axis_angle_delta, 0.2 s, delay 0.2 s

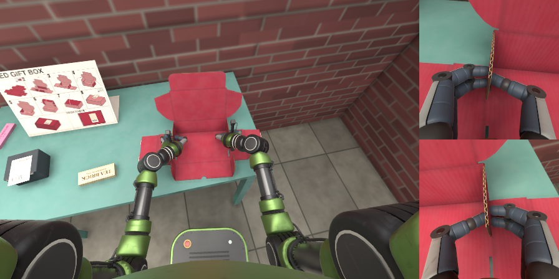R 585 -106 31, 70 4 -71, 4 -100 -1, 0, tips 0 -9 129, 12 8 130, -12 9 131. L 578 145 33, 84 4 -54, 5 -100 0, 0, tips 0 7 128, 12 -7 129, -12 -8 130. Base. Camera 98 -2 816, 50 -2 -86, -4 -100 0

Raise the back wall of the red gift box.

right position: -0.2 -0.3 -0.1; rotation: -0.06 1.00 -0.04 8.0; gripper: 0.0; thumb: 0.0 1.2 -0.9; index: 0.0 -1.0 -0.6; middle: 0.0 -1.1 -0.7
left position: -0.1 -0.1 -0.3; rotation: -0.08 0.92 -0.38 0.7; gripper: 0.1; thumb: 0.0 -1.5 -1.1; index: 0.0 1.4 -0.9; middle: 0.0 1.4 -0.9
base: 0.0 0.0 0.0
